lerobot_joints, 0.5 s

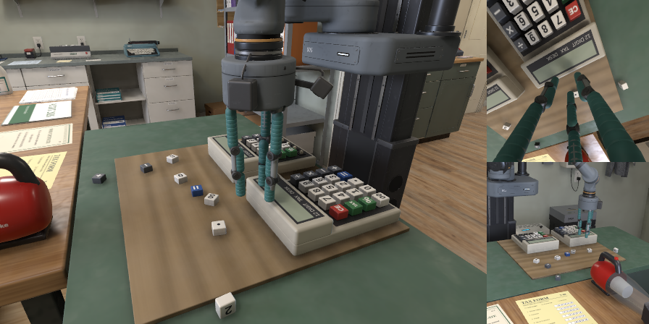R joints 25 -78 60 74 -13 55 23, 472 301 86, -2 0 -100, -26 97 0, 40. Torso joints 886. Camera 663 676 328, -37 -83 -43, -91 41 0
{"j1.pos": 25.2, "j2.pos": -78.5, "j3.pos": 59.8, "j4.pos": 74.0, "j5.pos": -13.5, "j6.pos": 54.5, "j7.pos": 23.2, "grip.pos": 31, "t1.pos": 885.9}

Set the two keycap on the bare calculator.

{"j1.pos": -6.4, "j2.pos": -41.6, "j3.pos": 75.3, "j4.pos": 42.2, "j5.pos": -20.0, "j6.pos": 73.2, "j7.pos": 63.5, "grip.pos": 31, "t1.pos": 885.8}
